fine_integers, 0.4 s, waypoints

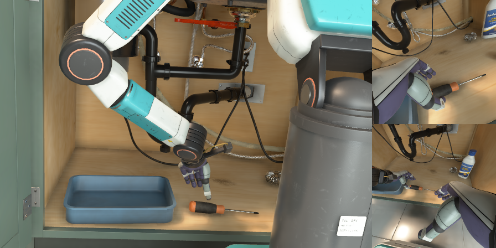R 239 -74 228, -10 61 -79, 96 -15 -24, 93, tips 15 -10 122, 21 103 119, 4 105 123, -13 105 119, -28 102 98. L 435 117 78, 6 -32 -95, -100 -3 -6, 61, tips 15 -9 122, 21 -85 123, 4 -86 123, -12 -86 120, -27 -87 105. Camera -566 322 530, 96 -13 -26, -11 -99 9
23864,-7448,22762,-19789,-15687,-4250,9310,1485,-973,12204,2127,10340,11906,394,10508,12290,-1255,10538,11946,-2837,10150,9842,43529,11706,7793,20884,-20498,4044,6144,1518,-943,12171,2144,-8548,12288,392,-8626,12312,-1229,-8641,11970,-2745,-8734,10482

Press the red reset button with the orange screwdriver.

23891,-7443,22752,-19795,-15681,-4257,9310,1481,-970,12205,2128,10337,11907,393,10506,12291,-1256,10535,11947,-2837,10148,9843,43809,11476,7349,19606,-21648,2833,6174,1523,-934,12170,2140,-8565,12286,396,-8614,12275,-1305,-8659,11920,-2737,-8762,10510
